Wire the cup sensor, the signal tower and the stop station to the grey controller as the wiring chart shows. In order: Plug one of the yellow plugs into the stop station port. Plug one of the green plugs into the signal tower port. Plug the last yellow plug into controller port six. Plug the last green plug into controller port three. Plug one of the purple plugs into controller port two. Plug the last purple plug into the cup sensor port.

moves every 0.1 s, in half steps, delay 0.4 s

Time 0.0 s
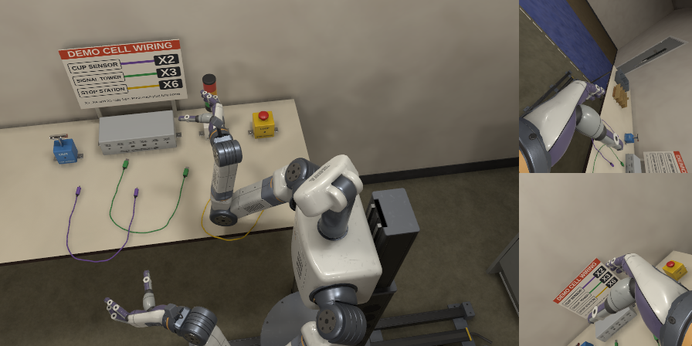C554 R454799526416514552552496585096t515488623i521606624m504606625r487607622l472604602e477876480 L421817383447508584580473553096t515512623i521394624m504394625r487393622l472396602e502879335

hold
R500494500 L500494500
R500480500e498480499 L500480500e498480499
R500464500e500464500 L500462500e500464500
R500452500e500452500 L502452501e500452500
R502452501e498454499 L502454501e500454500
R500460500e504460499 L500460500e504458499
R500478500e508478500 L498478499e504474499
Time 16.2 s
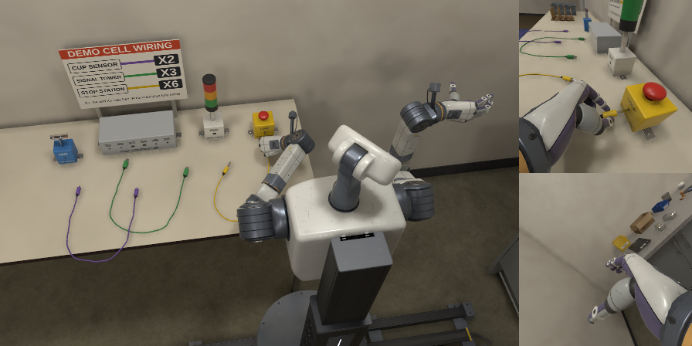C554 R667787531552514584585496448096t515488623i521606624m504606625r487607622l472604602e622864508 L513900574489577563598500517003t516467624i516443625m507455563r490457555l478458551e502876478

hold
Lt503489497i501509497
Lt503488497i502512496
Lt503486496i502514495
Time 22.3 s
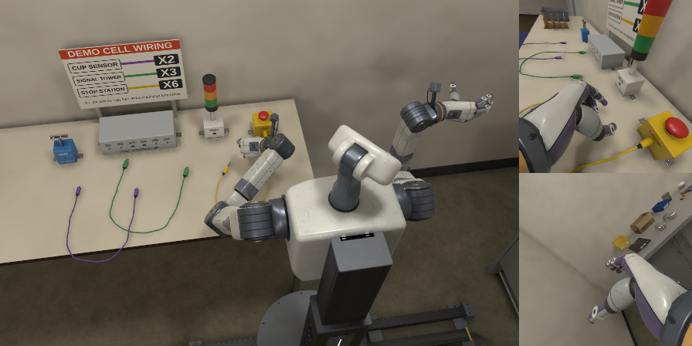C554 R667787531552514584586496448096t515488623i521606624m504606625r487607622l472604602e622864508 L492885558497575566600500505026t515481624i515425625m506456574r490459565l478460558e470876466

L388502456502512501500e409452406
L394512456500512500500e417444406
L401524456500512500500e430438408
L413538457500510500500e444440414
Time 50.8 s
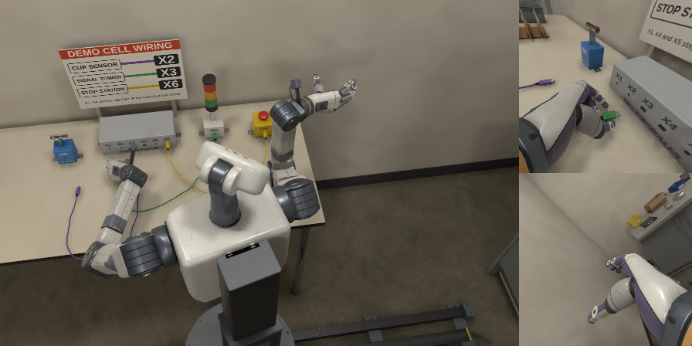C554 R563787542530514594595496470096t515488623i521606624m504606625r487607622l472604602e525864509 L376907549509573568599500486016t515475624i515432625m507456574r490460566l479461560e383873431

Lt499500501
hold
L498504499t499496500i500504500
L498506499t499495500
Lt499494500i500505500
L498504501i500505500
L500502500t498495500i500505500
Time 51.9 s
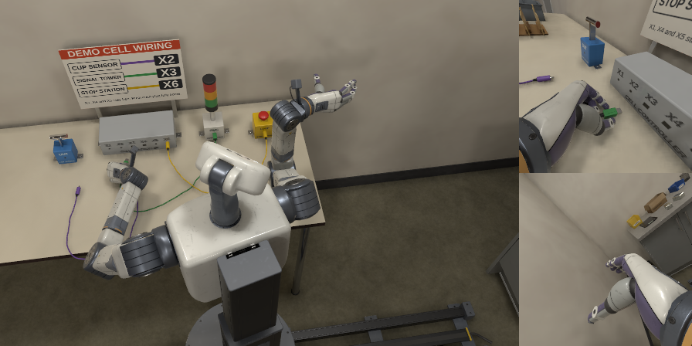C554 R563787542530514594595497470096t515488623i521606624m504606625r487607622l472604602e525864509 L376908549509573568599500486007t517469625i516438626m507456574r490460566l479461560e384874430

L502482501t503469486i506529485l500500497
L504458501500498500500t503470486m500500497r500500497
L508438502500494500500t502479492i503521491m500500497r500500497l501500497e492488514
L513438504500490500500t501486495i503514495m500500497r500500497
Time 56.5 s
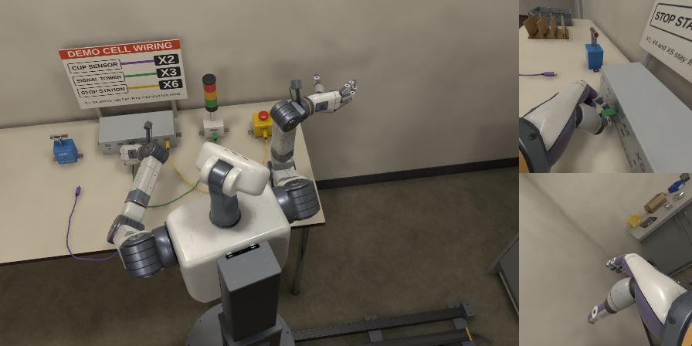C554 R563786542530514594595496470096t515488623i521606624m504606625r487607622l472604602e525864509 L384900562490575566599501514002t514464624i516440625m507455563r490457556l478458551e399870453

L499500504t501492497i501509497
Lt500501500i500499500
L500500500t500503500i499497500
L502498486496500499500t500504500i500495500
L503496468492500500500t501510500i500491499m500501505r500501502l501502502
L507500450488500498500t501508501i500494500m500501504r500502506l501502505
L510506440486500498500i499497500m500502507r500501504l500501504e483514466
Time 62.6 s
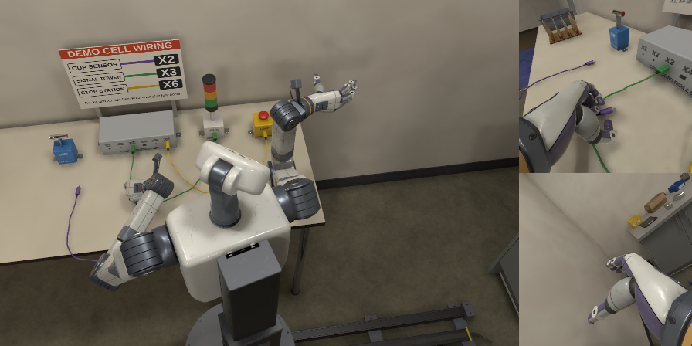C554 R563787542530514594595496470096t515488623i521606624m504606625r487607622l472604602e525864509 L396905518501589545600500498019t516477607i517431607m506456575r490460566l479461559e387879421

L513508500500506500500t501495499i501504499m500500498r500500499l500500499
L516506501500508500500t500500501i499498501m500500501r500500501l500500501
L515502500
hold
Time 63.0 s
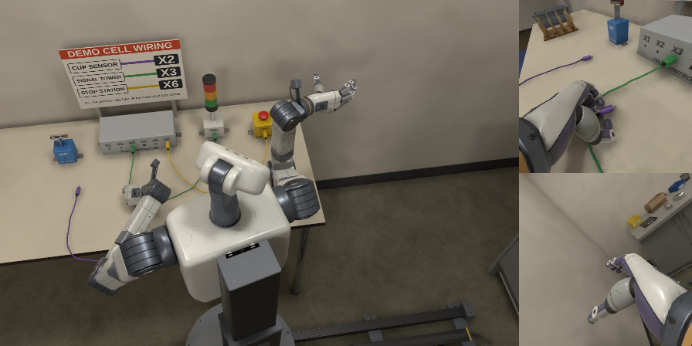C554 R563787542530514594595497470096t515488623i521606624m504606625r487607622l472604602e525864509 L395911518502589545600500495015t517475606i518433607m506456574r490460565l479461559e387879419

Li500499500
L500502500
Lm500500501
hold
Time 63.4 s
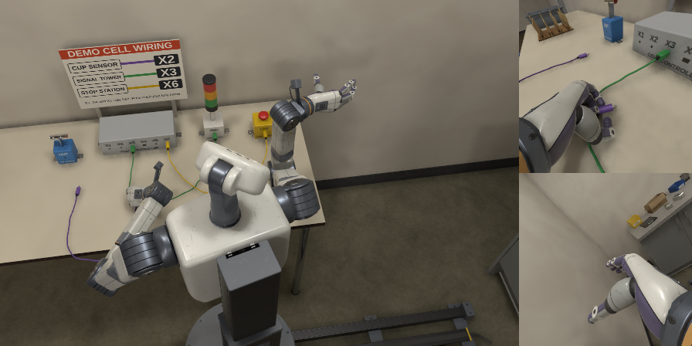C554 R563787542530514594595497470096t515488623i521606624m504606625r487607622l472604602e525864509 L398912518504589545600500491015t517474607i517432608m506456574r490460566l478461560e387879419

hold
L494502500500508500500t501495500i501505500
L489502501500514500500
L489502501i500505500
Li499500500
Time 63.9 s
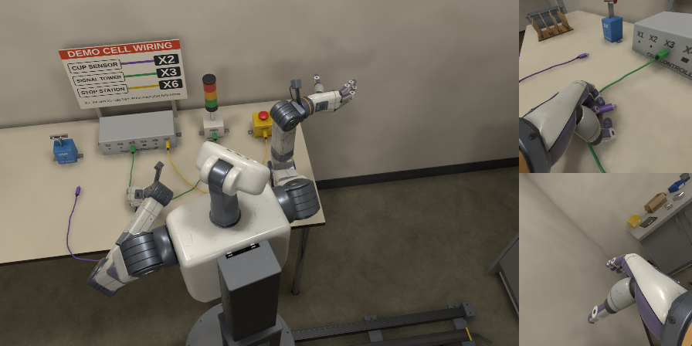C554 R563787542530514594595497470096t515488623i521606624m504606625r487607622l472604602e525864509 L398912518504589545600500491016t517475607i517431608m506457574r490460566l478461560e387879419

Lt500499500
Lt500498500i500499500
Lt500497500
L500500500t500496500
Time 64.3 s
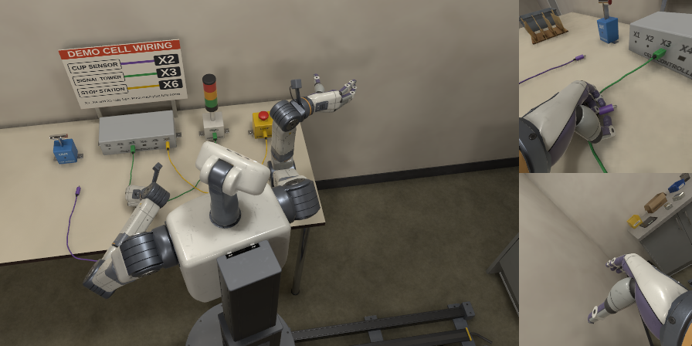C554 R563786542530514594595496470096t515488623i521606624m504606625r487607622l472604602e525864509 L396912518507589544599500485009t518470607i518436608m506457574r490460566l478461560e385878417

L499490502
L499474502501498498500
L496452505500496494500
L493440508499494489500t500499500e489488522
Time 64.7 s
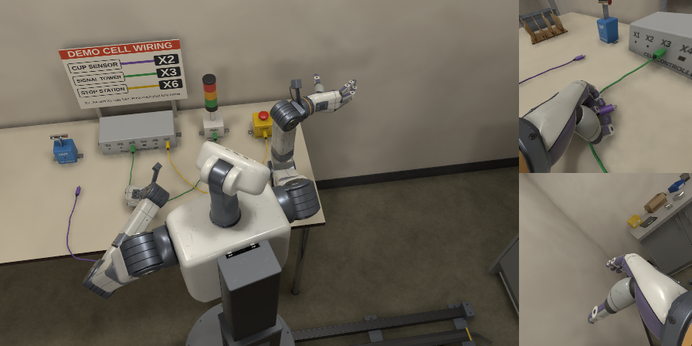C554 R563787542530514594595496470096t515488623i521606624m504606625r487607622l472604602e525864509 L396912518507589544599500485007t518468607i518435608m506457574r490460566l478461560e385878417

L487438517500492485500t500501500m500500499
L480446525499490481500t500499498i501505498r500500499l500500499
L469466541499488475500t500499500i501505500r500500499l501500500
L458484556498486470500t500498500r500500499
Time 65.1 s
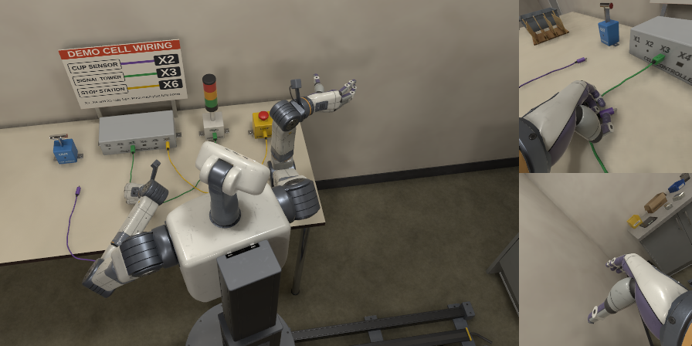C554 R563787542530514594595496470096t515488623i521606624m504606625r487607622l472604602e525864509 L396906519508589545599497487004t518465607i518435608m506456575r490460566l478461560e384877420

L452496563497484468500i500504501r500500501
L451498565497482468500i500505500e504478557
L451500565499482468500i500505500
L452504563499482468500t500498500i501505500
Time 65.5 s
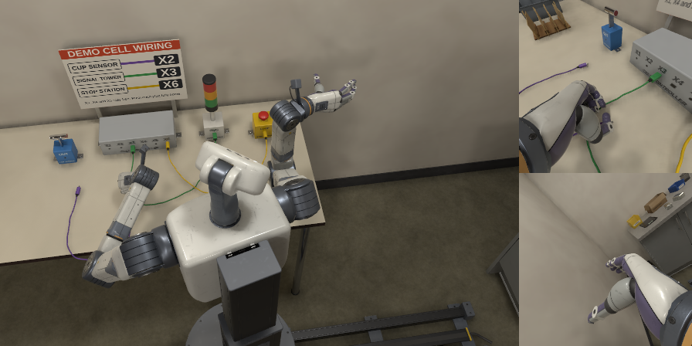C554 R563787542530514594595497470096t515488623i521606624m504606625r487607622l472604602e525864509 L392897524516588545599485494002t518464606i518438607m506457574r490460566l479461559e383875425

L457520554500484473500i501505500
L463536547501488477500t500498500
L475538536500492485500t500496500i500503500
L483530530500494492500
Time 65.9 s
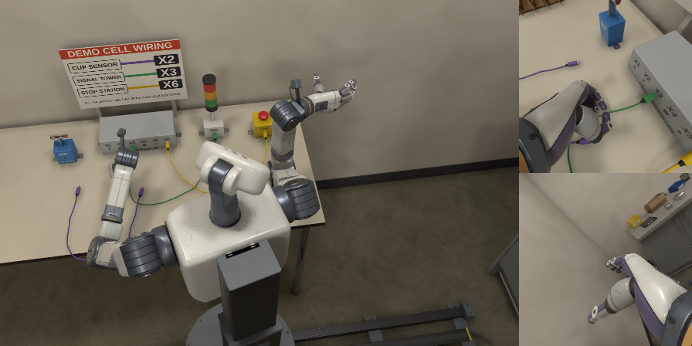C554 R563787542530514594595496470096t515488623i521606624m504606625r487607622l472604602e525864509 L382896539533582547591460507000t518463606i519444608m506457574r490460566l479461560e386870440

L489516528499496496500t500498498i500503498r500500499
L493506523t501491494i502510493m500500498r500500498l500500498
L496500513t502485490i503515489m500500497r500500497l500500497
Lt503482488i504517487m500500497r500500497
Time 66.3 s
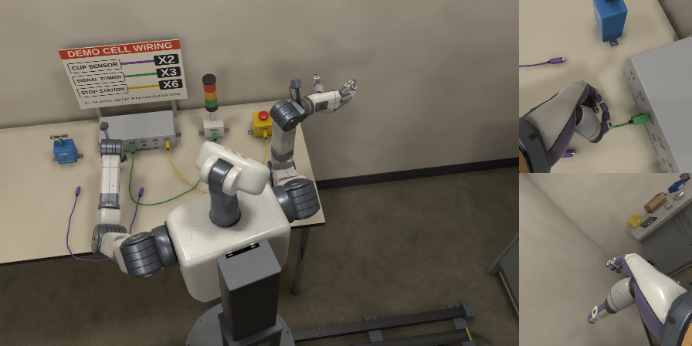C554 R563787542530514594595496470096t515488623i521606624m504606625r487607622l472604602e525864509 L376902549541577549583447514000t518460607i519448609m506457574r490460566l479461560e388867448

Lm500500497r500500497l501500497
Lm500500497r500500497
Li504516488m500500497r500500497l501499498
L503494497501502502500t502486490i503513490r500500499l500500499
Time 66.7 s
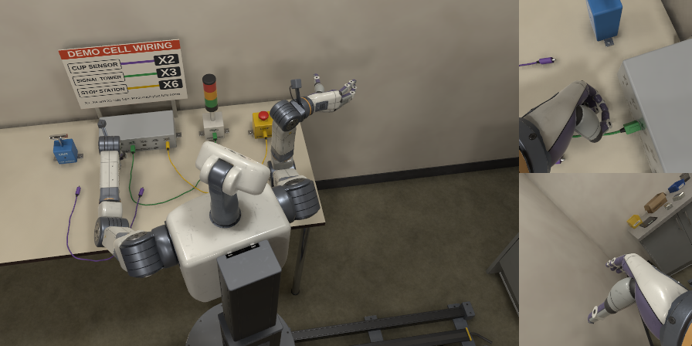C554 R563787542530514594595496470096t515488623i521606624m504606625r487607622l472604602e525864509 L374904553542577549582445515000t518459606i520450607m506457571r490460564l479461557e389865451

L506482487500504506500t501498498i500499497m500500502r500500502l500500501
L510468474498506512500t499515500i498482500l500500503
L513456462497508518500t499520501i497477501l500500503
L523454453497512524500t499519502m500500502r500500502l500500503e477510464
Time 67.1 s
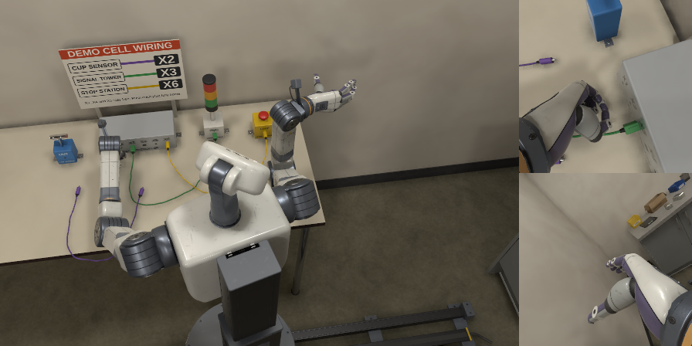C554 R563787542530514594595496470096t515488623i521606624m504606625r487607622l472604602e525864509 L375904552541577549583446515000t518459606i519450607m506456568r490460561l479460555e389865451

L534460450496514526500t500511502i499491501m500500504r500500502
L548478444496516528500t500504500r500500502
L562494441497516530500i500499500r500500502l500500501
L573508438497518532500
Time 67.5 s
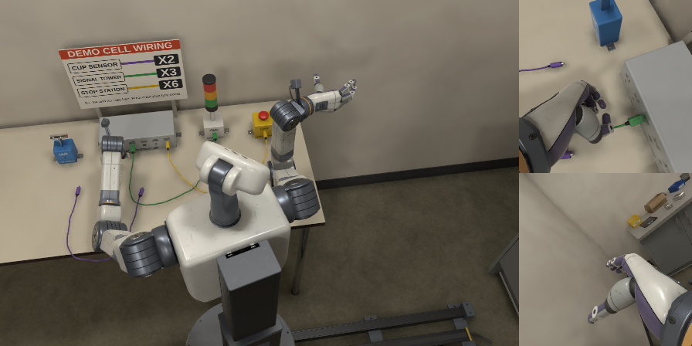C554 R563787542530514594595496470096t515488623i521606624m504606625r487607622l472604602e525864509 L377896546536581547588454512015t517474606i517431608m506456570r490460563l479460557e386867445

L577514438496518534500
L570520440495516532500e502518465
L556526446496514526500e499514468
L538528457496510520500e500510473
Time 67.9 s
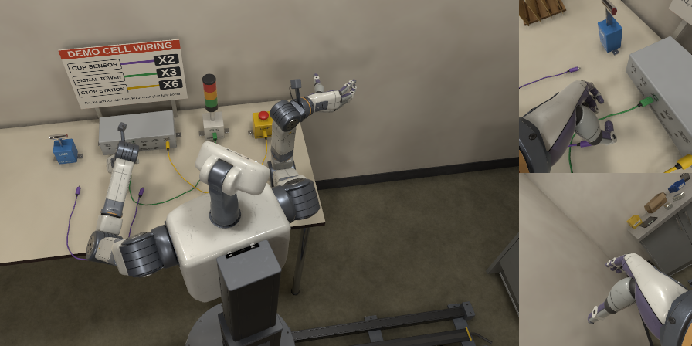C554 R563787542530514594595496470096t515488623i521606624m504606625r487607622l472604602e525864509 L387893534522588542597474502024t517481607i517426608m506456574r490460566l479461559e385872436

L526524470498508512500
L515516484498506506500
L506506493499502504500
L501502498
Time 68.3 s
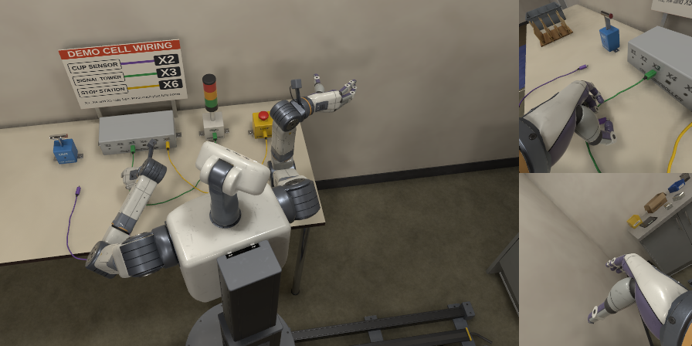C554 R563787542530514594595497470096t515488623i521606624m504606625r487607622l472604602e525864509 L399897522507592538600496492024t517481607i517426608m506456574r490460566l479461560e385875429

L500500500500500500500
hold
L498502499t500496500i500505500
L488516498500502500500
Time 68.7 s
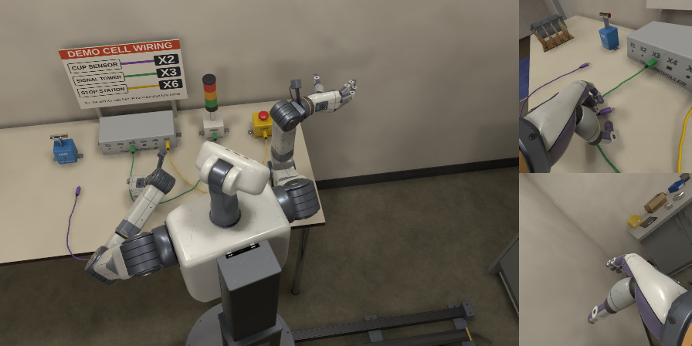C554 R563787542530514594595496470096t515488623i521606624m504606625r487607622l472604602e525864509 L402900519504593537599500489024t517481607i517426608m506456574r490460566l479461560e385876428

L478532497500504500500t500496500i500505500
L474542496499506498500t500497500i500504500
L478542496501506498500
L485540495500504500500t500498500i500502500
L494532498500504500500t500497500
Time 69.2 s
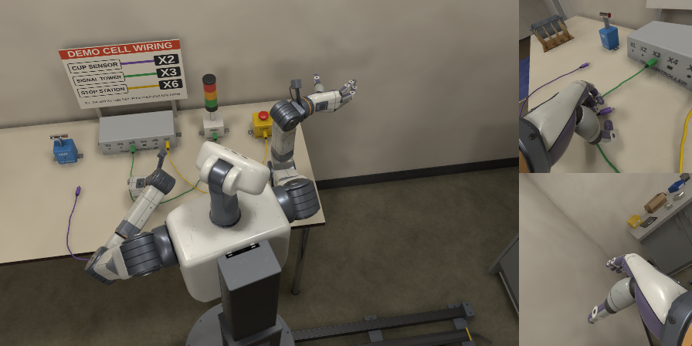C554 R563787542530514594595497470096t515488623i521606624m504606625r487607622l472604602e525864509 L400902519504593537599500488019t517477607i517430608m506456574r490460566l479461560e384876425

L502520501500506500500t500499499i500503499r500500499
L509512498500506500500t501499500i500500499r500499500
L509506498500508500500i500499500
L509502498500508500500i500499500r500500501e490494497
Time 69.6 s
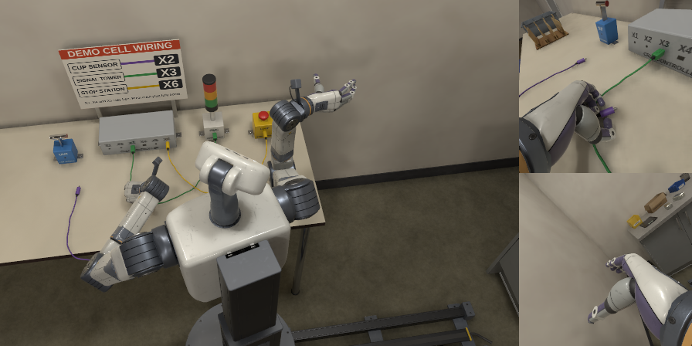C554 R563787542530514594595496470096t515488623i521606624m504606625r487607622l472604602e525864509 L396910518506593537599500484014t517474607i517433608m506456574r490460566l479461560e383876421

L509504498500510500500
L509504498500508500500
Lm499500501
L504504499500502500500t499501500
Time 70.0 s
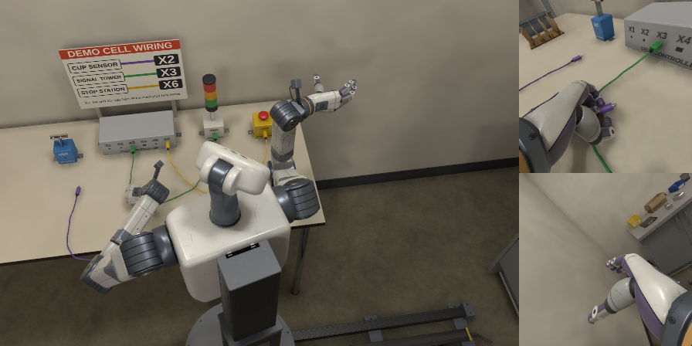C554 R563787542530514594595497470096t515488623i521606624m504606625r487607622l472604602e525864509 L398913518508593536598500479012t518472606i517433607m506456574r490459566l479461560e382876420

L502504501
Lm500500501
Li500500501
L498504501t500496500
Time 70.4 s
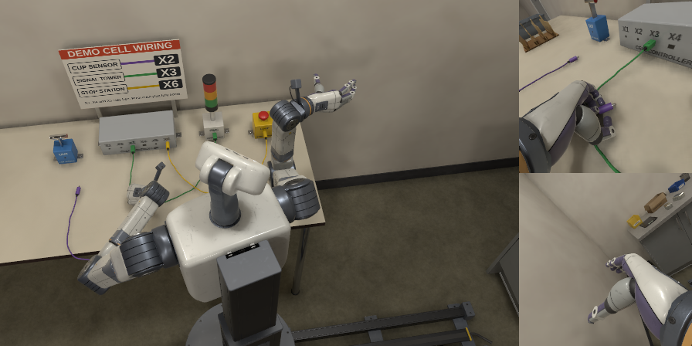C554 R563787542530514594595497470096t515488623i521606624m504606625r487607622l472604602e525864509 L399913518510593536597500475012t518472606i517433607m506457574r490460566l479461560e381875419

L493504502
hold
L495504503t500498500
hold
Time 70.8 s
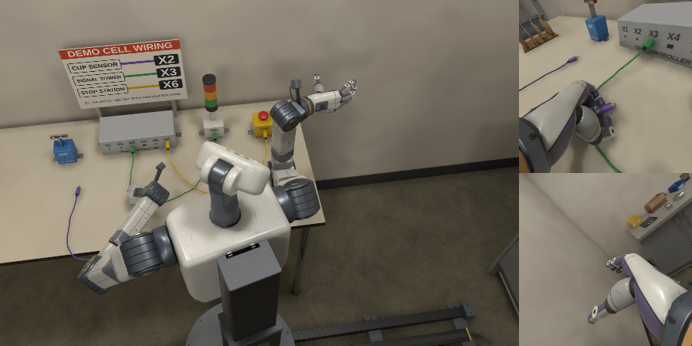C554 R563787542530514594595497470096t515488623i521606624m504606625r487607622l472604602e525864509 L399913518510593536597500475012t518472606i518433608m506457574r490460566l479461560e381875419

Lt500502500i500501500
Lt500496498i501507497m500500499r500500498l500500499
Lt501489495i502514494m500500497r500500497l500500497
L500498500t502484492i503517491l501500497
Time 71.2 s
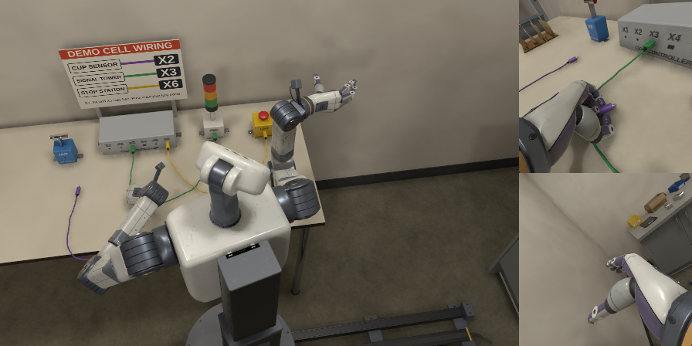C554 R563787542530514594595497470096t515488623i521606624m504606625r487607622l472604602e525864509 L398913518510593536597500475007t518468606i518434608m506457574r490460566l479461560e381875419

L500484500t501488494i502512494m501500497r500500497
L498470501t501492497i501508497m501500497r500500497l501499498
L494458505t500496499i501505499m500500497l500500498
L494456507m500500497r500500497l500500498
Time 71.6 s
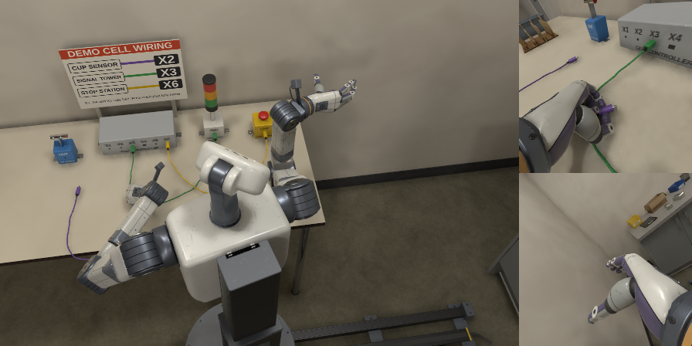C554 R563787542530514594595496470096t515488623i521606624m504606625r487607622l472604602e525864509 L398913518510593536597500475001t518465604i518440605m506457572r490460564l479461558e381875419

L496462507t501495497m500500497l500500498
L498476506t501492496i501507497m500500497r500500497l500499498
hold
Lm500499498r499499498l500499498
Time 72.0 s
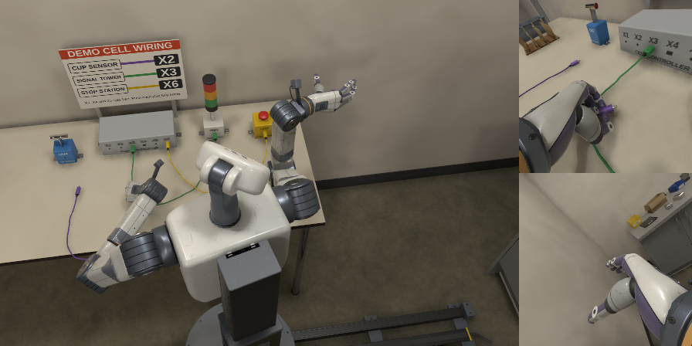C554 R563787542530514594595496470096t515488623i521606624m504606625r487607622l472604602e525864509 L397907519510593536597500475001t518465605i518440606m507457568r491460561l479460555e380874421

hold
hold
L498488501499498498500m500499499r500499499l500499499
L495476503500496494500e493492510
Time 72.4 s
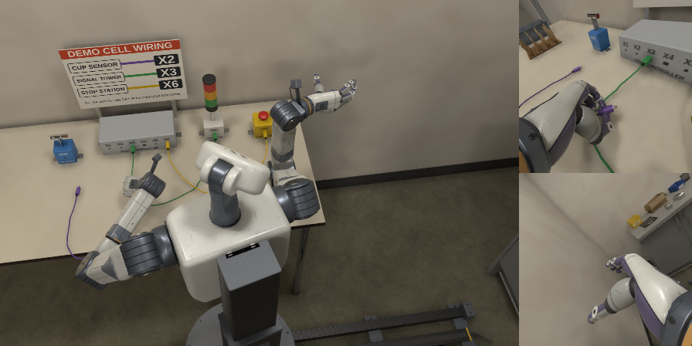C554 R563787542530514594595496470096t515488623i521606624m504606625r487607622l472604602e525864509 L397902519510593536597500475001t518465605i518440607m507456564r490460558l479459552e380874422

L490470514500490485500e494490519
L481474521498486479500r500498499
L468484538497482474500
L458494550497478470500
L451498558497476468500
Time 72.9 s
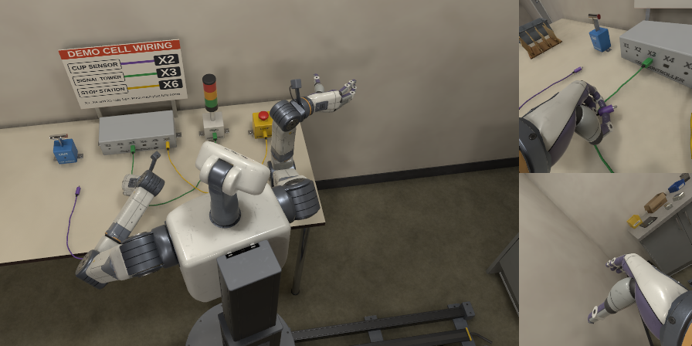C554 R563787542530514594595496470096t515488623i521606624m504606625r487607622l472604602e525864509 L396899520512592536597497477002t518465605i518440607m507455563r490459556l478458551e379872424

L451498558497478468500t501491496i502509496
L451498558497478470500t501489495i502510495
L452502556497478470500t501487494i502512494
L455518553498478472500t502486492i502513493
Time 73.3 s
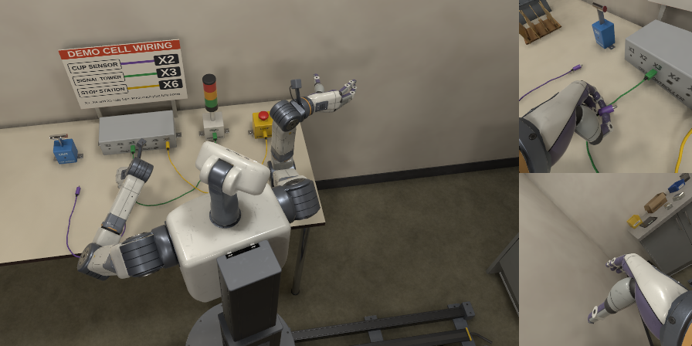C554 R563787542530514594595496470096t515488623i521606624m504606625r487607622l472604602e525864509 L390896528525590537597477491002t518465605i518440607m507455563r490457556l478458551e381871433

L461534547499482477500t502484491i503515492e508478542
L470538539499486483500t502483490i503516491
L478532533499490489500
L487520529
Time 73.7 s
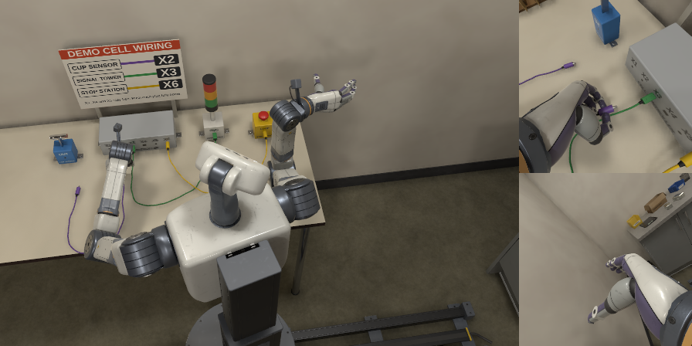C554 R563787542530514594595496470096t515488623i521606624m504606625r487607622l472604602e525864509 L381897541539583539589455506001t518464605i518441607m507455563r490457556l478458551e384867444

L493506525
L497500516t502485492i501515492
Lt502489494i501511494m500500499
Lt501493496i499507496
